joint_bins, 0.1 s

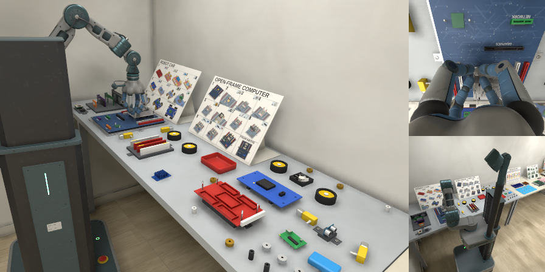R joints 7 83 31 104 0 46 -56, 221 -415 69, 0 0 -100, 82 -57 0, 22, tips 0 -20 157, 20 0 157, 0 21 157, -21 0 157. Torso joints 587. Base. Camera -1236 -57 558, 82 -43 -39, -45 -89 5

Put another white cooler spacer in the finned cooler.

129 128 122 127 128 135 126 32 128 128 128 128 128 128 128 128 128 128 128 128 128 128 128 128
